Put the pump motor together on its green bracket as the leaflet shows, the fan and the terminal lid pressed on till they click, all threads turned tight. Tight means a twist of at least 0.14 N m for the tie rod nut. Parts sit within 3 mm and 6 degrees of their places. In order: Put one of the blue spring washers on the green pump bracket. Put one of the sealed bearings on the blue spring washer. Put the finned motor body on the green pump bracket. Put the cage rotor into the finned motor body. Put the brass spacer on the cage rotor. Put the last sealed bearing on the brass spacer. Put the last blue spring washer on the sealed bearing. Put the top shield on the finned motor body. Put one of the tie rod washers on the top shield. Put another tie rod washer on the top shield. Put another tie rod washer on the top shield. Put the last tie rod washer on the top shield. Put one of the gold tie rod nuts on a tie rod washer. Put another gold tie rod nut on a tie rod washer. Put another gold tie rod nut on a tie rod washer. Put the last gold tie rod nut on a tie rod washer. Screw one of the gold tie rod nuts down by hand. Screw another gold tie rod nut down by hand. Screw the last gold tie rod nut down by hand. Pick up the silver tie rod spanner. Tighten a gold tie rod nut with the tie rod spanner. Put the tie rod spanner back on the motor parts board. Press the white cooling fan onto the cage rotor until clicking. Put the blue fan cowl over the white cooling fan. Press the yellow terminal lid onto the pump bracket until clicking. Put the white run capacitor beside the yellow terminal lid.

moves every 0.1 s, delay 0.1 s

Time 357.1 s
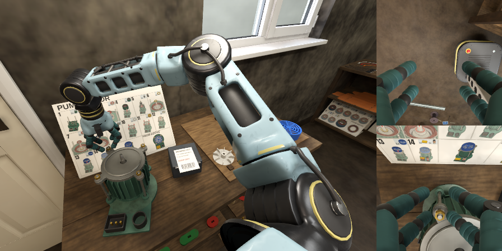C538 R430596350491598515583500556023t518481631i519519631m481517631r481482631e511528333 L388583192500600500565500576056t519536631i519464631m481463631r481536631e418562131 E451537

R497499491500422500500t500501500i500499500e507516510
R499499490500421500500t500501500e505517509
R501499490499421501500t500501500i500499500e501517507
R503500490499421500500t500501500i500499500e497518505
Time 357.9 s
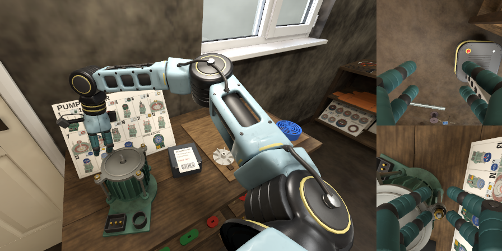C538 R429596344487599489434500575019t518483631i519517631m481517631r481482631e512537338 L387583192500600500565500576056t519536631i519464631m481463631r481536631e418562130 E451537

R511499497500421500500
R511500499499421500500e483506494
R512500501499421500500
R511500503500421499500
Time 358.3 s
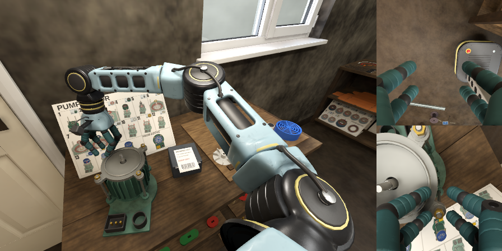C538 R433595342500599483400500497018t518483631i519517631m481517631r481482631e508540337 L388583192500600500565500576056t519536631i519464631m481463631r481536631e418562130 E451537

R510500505500420499500
R509500507500421499500e489500494
R507499508500421500500
R505499510500421500500
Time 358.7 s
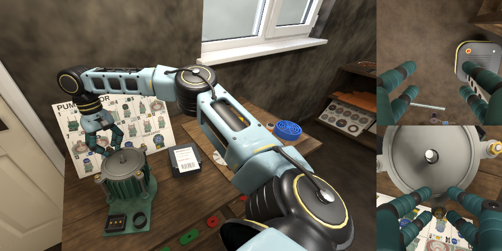C538 R436596344513599489438500422018t518483631i519517631m481517631r481482631e504541335 L388583192500600500565500576056t519536631i519464631m481463631r481536631e418562131 E451537

R502499510500420500500
R500500510501420500500e501499501
R498500509501421500500e505497502
R497499509501421500500e508496503
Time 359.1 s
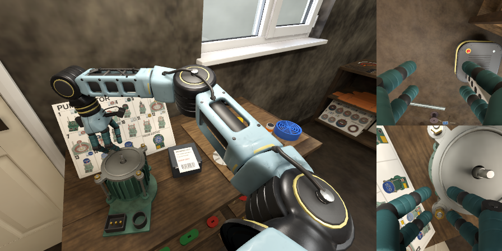C538 R437595347517599501509500400018t518483631i519517631m481517631r481482631e504541335 L388583192500600500565500576056t519536631i519464631m481463631r481536631e418562131 E451537

R495499508501421500500e510497504
R494500506501430500500
R495502504501452500500
R497503503500474500500
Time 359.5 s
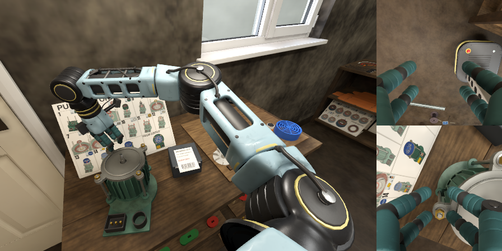C538 R435595350508598515587500451018t518483631i519517631m481517631r481482631e507540336 L388583192500600500565500576056t519536631i519464631m481463631r481536631e418562131 E451537

R499503502
hold
hold
hold
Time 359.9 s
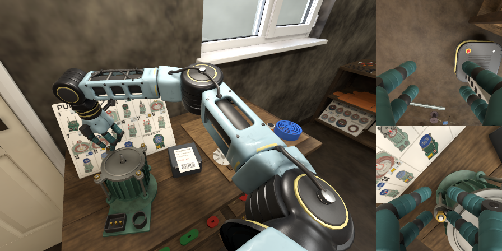C538 R433596351505598517596500471018t518483631i519517631m481517631r481482631e508541337 L388583192500600500565500576056t519536631i519464631m481463631r481536631e418562131 E451537

hold
Rt500505500i500496500m500495500r500505500
hold
Rt500505500i500496500m500499500r500505500
Rt500505500i500496500r500505500
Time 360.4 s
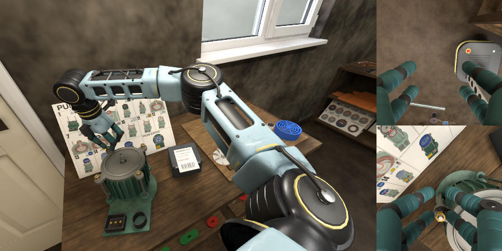C538 R433596351505599517596500472011t518487631i519514631m481516632r481486631e507541337 L387583192500600500565500576056t519536631i519464631m481463631r481536631e418562131 E451537

Rt500505500i500496500r500505500
Rt500505500i500496500r500501500
Rt500505500i500495500r500499499
Rr500499499
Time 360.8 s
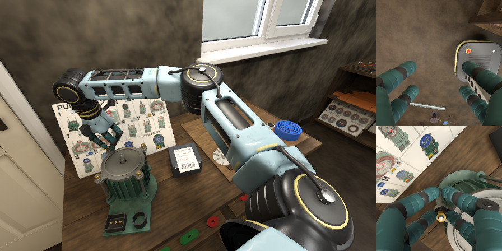C538 R433596351505599516596500471001t518493631i519510631m481517631r481488632e507541337 L387583192500600500565500576056t519536631i519464631m481463631r481536631e418562131 E451537

R503500499500509500500i500495500
R506500497500532500500t500503498i500495498m500494498r500506498
R509500494500554500500t500507497i500490495m500489496r500512496
R509500492500569500500t500503498i500496497m500495498r500506498e489500495
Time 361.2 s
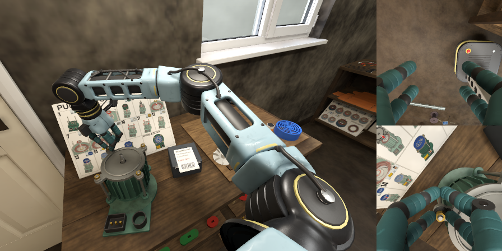C538 R434596351508599515589500455000t518495631i519507631m481515631r481488631e507541337 L387583192500600500565500576056t519536631i519464631m481463631r481536631e418562131 E451537

R508500491500576500500i500497498e489500495
R507499490500578500500e490498495
R505499490500579500500
R503499490500579499500
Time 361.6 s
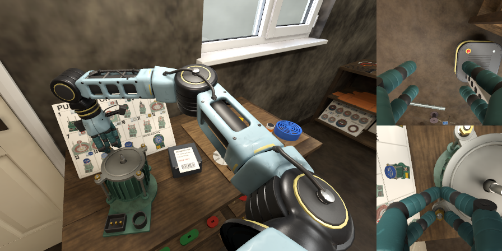C538 R437597348516599505528500404000t518495630i519508631m481514630r481488631e505541335 L388583192500600500565500576056t519536631i519464631m481463631r481536631e418562130 E451537

R500499489500579499500
R498500490500579500500e501501501
R496500491500580500500e505499502
R494499492499580500500t500502499e508498503
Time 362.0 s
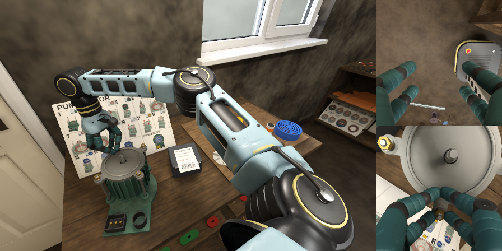C538 R436597344514599491445501417000t518495630i519508631m481514630r481488631e504542335 L388583192500600500565500576056t519536631i519464631m481463631r481536631e418562130 E451537

R493499494499580500500e510497504
R491499496499579500500
R491499498500579501500
R491499500500579501500
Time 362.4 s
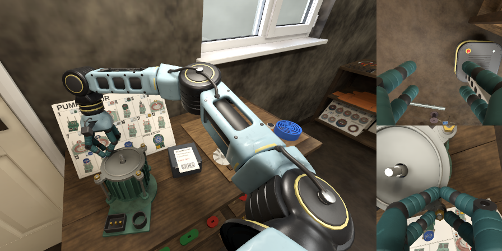C538 R433596342502599483401501489000t518495630i519508631m481514630r481488631e507541336 L388583192500600500565500576056t519536631i519464631m481463631r481536631e418562130 E451537

R491499502500579501500e514493504
R492499505499580501500e513489502
R493499507499580501500e511486500
R495499509500580501500e508487499
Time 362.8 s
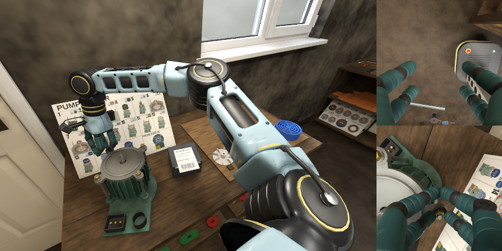C538 R430597343489599488428500569000t518495630i519508631m481514630r481488631e511539338 L387583192500600500565500576056t519536631i519464631m481463631r481536631e418562130 E451537

R497500509500579501500e505485497
R499500510500579501500e502484495
R501499510500579501500t500502499e498483493
R503499510500579501500e494483491
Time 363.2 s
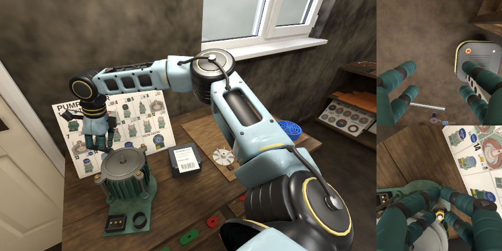C538 R428597347483599501506500600000t518495630i519508631m481514630r481488631e513534337 L387584192500600500565500576056t519536631i519464631m481463631r481536631e418562131 E451537

R506499510501579501500i500497498e491483489
R508499508501580500500e487485488
R508499507501571500500e487488488
R506499504501549500500i500497499
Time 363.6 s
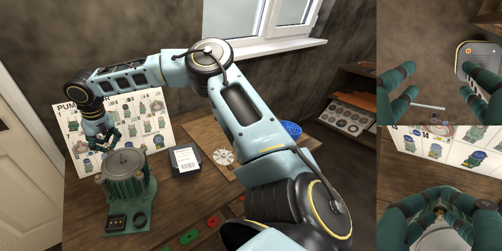C538 R430597350488599512573500568000t518495630i519508630m481514630r481488631e511529334 L387584192500600500565500576056t519536631i519464631m481463631r481536631e418562131 E451537

hold
hold
hold
hold
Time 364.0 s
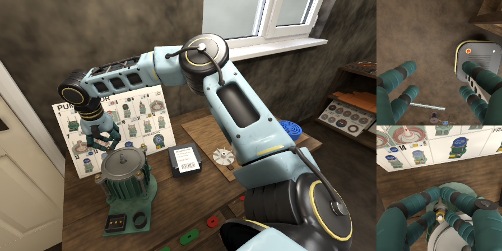C538 R431597351495598517595500532000t518495630i519508630m481514630r481488631e509527332 L388583192500600500565500576056t519536631i519464631m481463631r481536631e418562131 E451537

hold
Rt500501499i500497499
R502499501t500496500i500501500m500499500r500501499
Rt500490501i500507501m500501501r500497500
Rt500489501i500509501m500502501r500495500
Rm500502500r500495500
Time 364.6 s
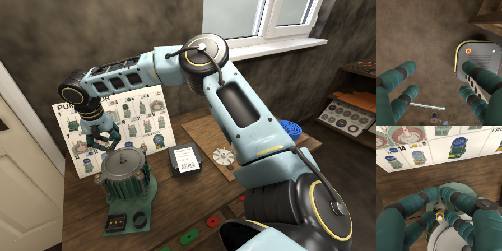C538 R431596351495598517595500532000t518492630i519509630m481515630r481488631e509527332 L388583192500600500565500576056t519536631i519464631m481463631r481536631e418562131 E451537

Rm500502500r500497500
Rm500501500
hold
R500499499500491500500
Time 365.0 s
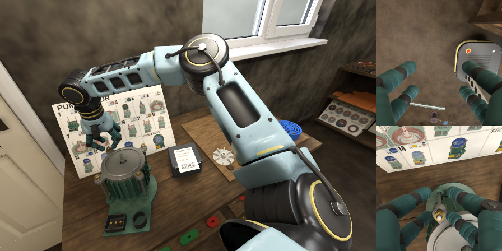C538 R431596351495598517595500532018t518483631i519517631m481517631r481483631e509527332 L388583192500600500565500576056t519536631i519464631m481463631r481536631e418562131 E451537

R498497497500469500500
R495496495500446500500
R495497494500431500500e512513511
R496499493499424500500e510514510
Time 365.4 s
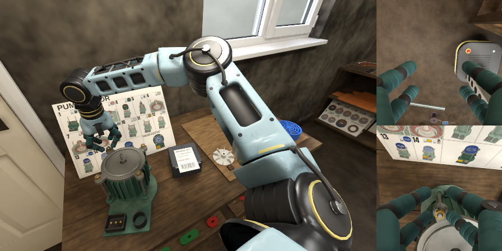C538 R430596350491598515583499555018t518483631i519517631m481517631r481483631e511528333 L388583192500600500565500576056t519536631i519464631m481463631r481536631e418562131 E451537

R497499492499422501500e508515509
R499499491499421501500e505518509
R501499490500421501500e501517507
R503500490500420501500e497516505
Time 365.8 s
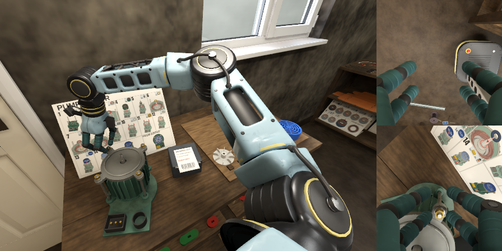C538 R428595347483599501504500600018t518483631i519517631m481517631r481483631e513532336 L387583192500600500565500576056t519536631i519464631m481463631r481536631e418562131 E451537

R505500490500420500500e493514502
R507500491500420500500e489514501
R509500493499421500500e487513499
R510500495499421500500e485511497
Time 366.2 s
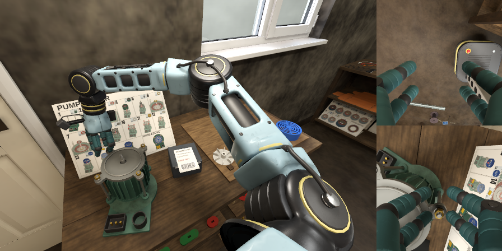C538 R429595344487599489433500575018t518483631i519517631m481517631r481483631e512537338 L387583192500600500565500576056t519536631i519464631m481463631r481536631e418562130 E451537

R511500497499421500500e484510496
R511499498500420500500e483508495
R512500501500420500500e484507495
R511499503500420500500e485504494
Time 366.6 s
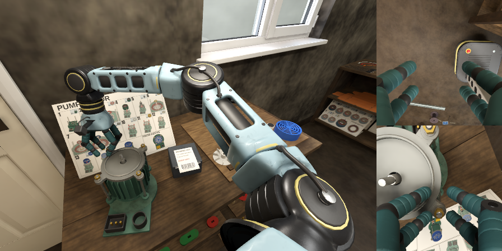C538 R433596342500599483400500497019t518483631i519517631m481517631r481483631e508540337 L388583192500600500565500576056t519536631i519464631m481463631r481536631e418562130 E451537

R510500505500421499500e486503494
R508499507500421499500e489501494
R507499508500421499500e492499495
R505499509500420499500e495500497
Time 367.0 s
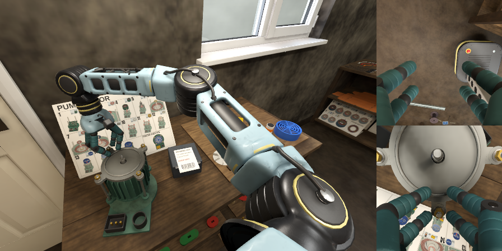C538 R436596344514599491447500415019t518483631i519517631m481517631r481483631e504542335 L388584192500600500565500576056t519536631i519464631m481463631r481536631e418562130 E451537

R503499510500420500500e499498499
R501500510500420500500e502499501
R498500510501421500500e505498502
R496500509501421500500e507500504
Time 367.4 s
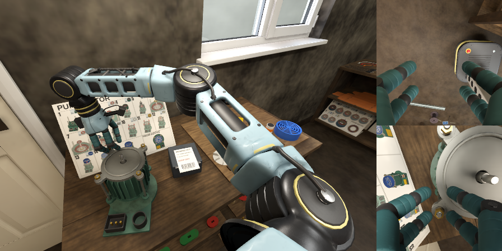C538 R437595348516599505531500405019t518483631i519517631m481517631r481483631e504541335 L388583192500600500565500576056t519536631i519464631m481463631r481536631e418562131 E451537

R494499508501421500500e510500505
R494500506501430500500e510501505
R495502504500452500500
R497503503500474500500
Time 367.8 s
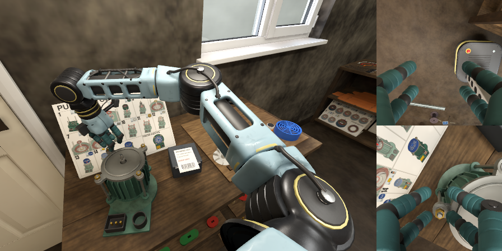C538 R435596350509598515587500451019t518483631i519517631m481517631r481483631e507541336 L388584192500600500565500576056t519536631i519464631m481463631r481536631e418562130 E451537

hold
hold
hold
hold
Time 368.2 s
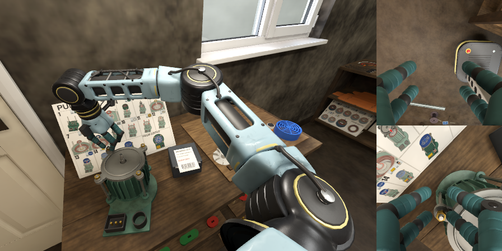C538 R433596351505598517596500472018t518483631i519517631m481517631r481483631e507541337 L388583192500600500565500576056t519536631i519464631m481463631r481536631e418562131 E451537

Rt500504500i500496500m500496500r500503500
Rt500505500i500494500m500495500r500505500
Rt500505500m500499500
Rt500505500i500494500m500501500r500505500
Rt500505500i500494500r500505500
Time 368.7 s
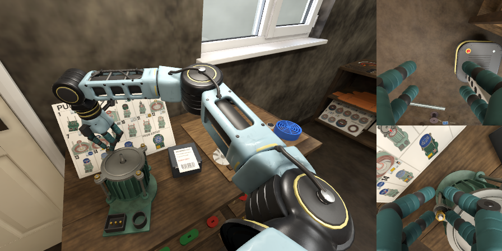C538 R433596351505598517596500472008t518488631i519512631m481516632r481487631e507541337 L387583192500600500565500576056t519536631i519464631m481463631r481536631e418562131 E451537

Rt500505500i500494500r500505500
Rt500505500i500495500r500499500
Rt500502499i500496498m500495498r500504498
R502500500500502500500t500505497i500490495m500487496r500511495
R505500498500520500500t500502498i500495497m500493498r500506498
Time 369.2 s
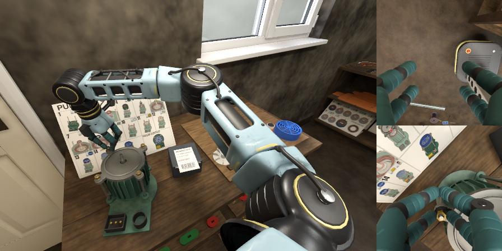C538 R433596351505598517596500472000t518493631i519507632m481517631r481489631e507541337 L388583192500600500565500576056t519536631i519464631m481463631r481536631e418562131 E451537

R508500496500543500500t500501499i500497498
R510500494500563500500e491498495
R510500493500573500500r500505498
R508499491500577500500m500496499
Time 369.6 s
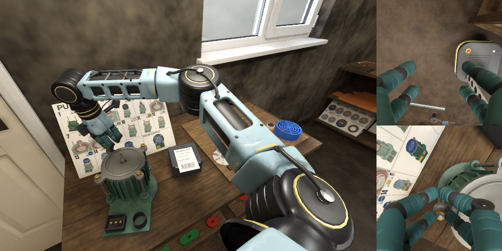C538 R435596350509599515585500448000t518493630i519506631m481515631r481489631e506541336 L388583192500600500565500576056t519536631i519464631m481463631r481536631e418562131 E451537

R506499490500579500500
R504499489500579500500e494502498
R502500489500579499500e496501498
R499500489500579499500e499500499
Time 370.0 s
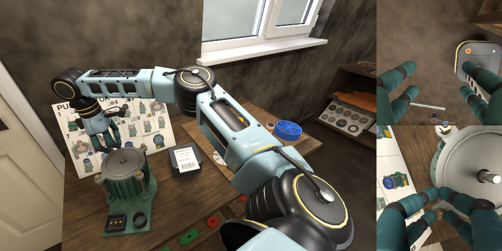C538 R437596347516599501507500400000t518493630i519506630m481514631r481488631e504542335 L388583192500600500565500576056t519536631i519464631m481463631r481536631e418562130 E451537

R497500490500579500500e502501502
R495499491500580500500e506499503
R493499493499580500500
R492499495499580501500
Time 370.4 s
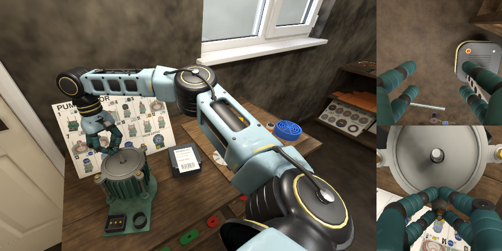C538 R436597343512599489428501430000t518493630i519506630m481514631r481488631e505542335 L388583192500600500565500576056t519536631i519464631m481463631r481536631e418562130 E451537

R491499497499579501500e513496505
R491499500499579501500
R491499502499579501500
R491499504499579501500e513492503
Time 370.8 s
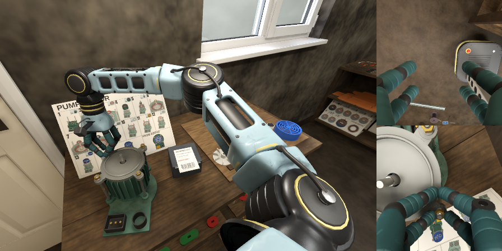C538 R432596342498599484401500510000t518493630i519506630m481514631r481488631e509540337 L387583192500600500565500576056t519536631i519464631m481463631r481536631e418562130 E451537

R492500506500580501500e511488501
R494500508500580501500
R496500509500580501500
R498499510500579501500e503485496
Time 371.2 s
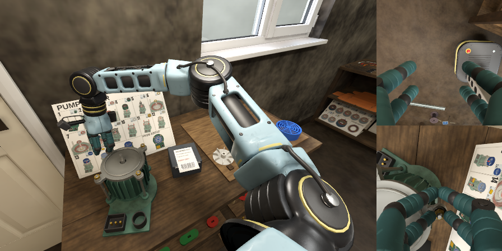C538 R429596344486599491444500583000t518493630i519506630m481514631r481488631e512537338 L387583192500600500565500576056t519536631i519464631m481463631r481536631e418562131 E451537

R500500511500579501500e499484494
R503500510500579501500e496483492
R505499510500579501500e492484491
R507499509500580501500e489484489
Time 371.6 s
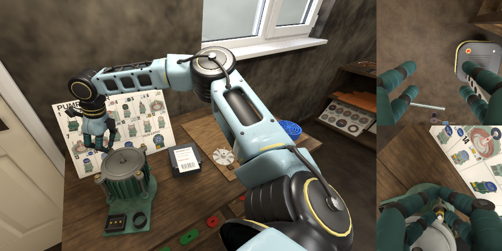C538 R428596348484599505527500596000t518493630i519506630m481514631r481488631e513532337 L387583192500600500565500576056t519536631i519464631m481463631r481536631e418562131 E451537

R509499508500578500500e486486488
R508499506501560500500
R506499503501536500500
hold
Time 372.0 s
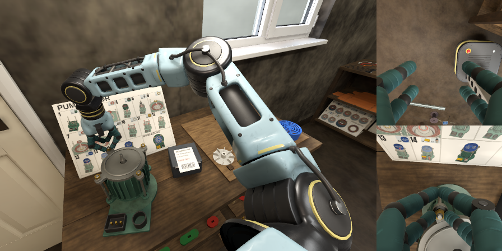C538 R430596350491599514585500552000t518493630i519506630m481514631r481488631e510528333 L387583192500600500565500576056t519536631i519464631m481463631r481536631e418562131 E451537

hold
R502499501500502500500
hold
hold
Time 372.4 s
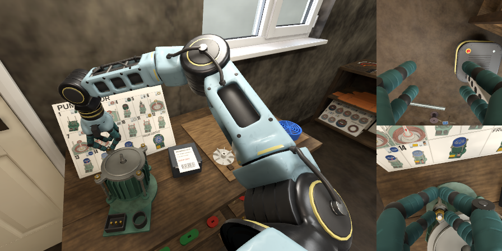C538 R431596351495598516595500532000t518493630i519506630m481514631r481488631e509527333 L388583192500600500565500576056t519536631i519464631m481463631r481536631e418562131 E451537

hold
Rt500500499i500499499m500498499r500504498
Rt500495500i500505500m500501499r500500499
Rt500491501i500510501m500503500r500496500
Rt500492501i500510501r500495500
hold
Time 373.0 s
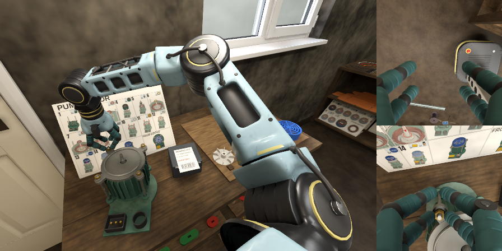C538 R431596351495598516595500532006t518488631i519510631m481515630r481486631e509527332 L388583192500600500565500576056t519536631i519464631m481463631r481536631e418562131 E451537

Rr500498500
hold
R501499499500498500500
R499498498500480500500
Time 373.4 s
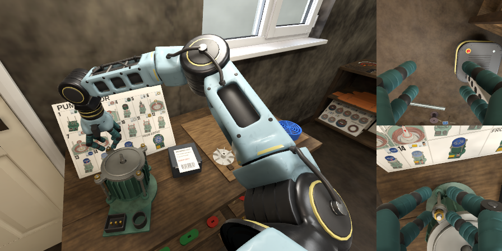C538 R431596351495599516595500532017t518483631i519517631m481516631r481483631e509527332 L388583192500600500565500576056t519536631i519464631m481463631r481536631e418562131 E451537

R496497497500457500500
R495497495500437500500e511511510
R495498493500427500500e511513510
R496498492500423501500e509514510
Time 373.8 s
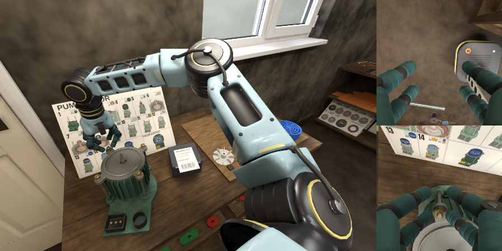C538 R430596349489599512571499571018t518483631i519517631m481516631r481483631e511529334 L387583192500600500565500576056t519536631i519464631m481463631r481536631e418562131 E451537

R498499491500421501500e506516509
R500499490500421501500e503517508
R502500490499421500500e499517505
R504500490499420500500e495516503
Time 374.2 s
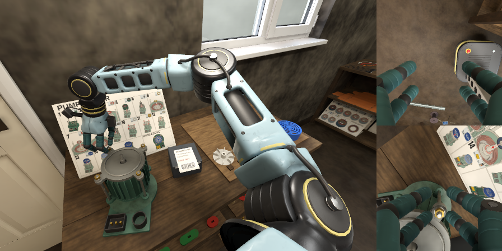C538 R428595346483599499493499600018t518483631i519517631m481516631r481483631e514534337 L387583192500600500565500576056t519536631i519464631m481463631r481536631e418562130 E451537

R506499491499420500500e491515501
R508499492500420501500e489512500
R509500493499421501500e486511498
R511500495500421500500e484510497
